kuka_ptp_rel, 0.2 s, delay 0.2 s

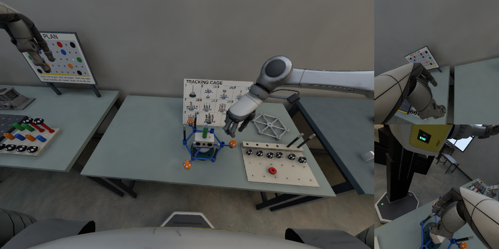R joints 78 72 -84 109 -52 65 104, 446 -180 1077, -5 -6 -100, -45 89 -4, 26, tips 15 29 134, 26 72 135, 7 72 135, -11 43 72. L joints 88 104 -60 135 84 -91 81, 502 419 1312, 0 0 -100, -87 -49 0, 35, tips 13 -16 134, 16 -87 136, 7 -47 80, -11 -43 71. Torso joints 792. Base. Camera 132 4 1486, 64 2 -77, 3 -100 0

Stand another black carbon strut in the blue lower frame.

R: PTP_REL {A1 -3.09, A2 2.95, A3 0.29, A4 -4.38, A5 1.04, A6 2.99, A7 -7.71}
R: GRIP(26.3)
L: GRIP(34.9)
